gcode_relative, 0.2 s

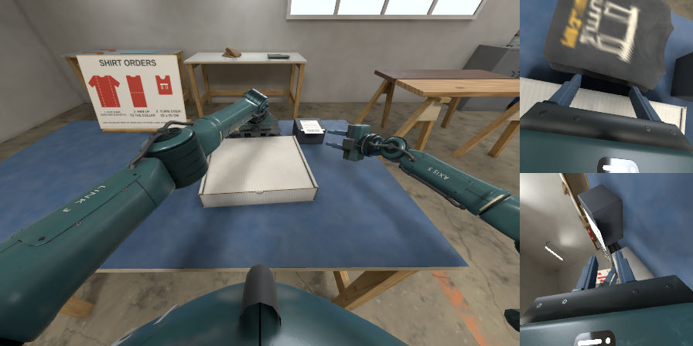R 671 -260 95, 80 52 -29, -33 -1 -94, 32. L 740 20 70, 58 3 -81, 7 -100 1, 87. Base. Head 0 42. Camera 113 0 424, 74 0 -67, 0 -100 0

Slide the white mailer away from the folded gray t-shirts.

T1 G91 G1 X23.7 Y0.1 Z-12.2 A0.4 B-2.5 C0.4 S28.3
T2 G91 G1 X0.1 Y-0.4 Z-3.7
